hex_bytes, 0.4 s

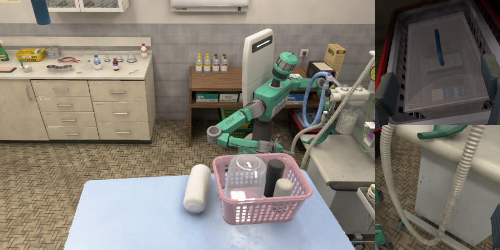R 681 1183 1544, 87 34 37, 39 0 -92, 116. L 1306 1462 2427, 1 45 89, 100 0 -1, 89. Base. Camera 1908, 0 54 84, 100 0 0

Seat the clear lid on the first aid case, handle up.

8008008008008008000008B77FA50B7F67577FE241800800800
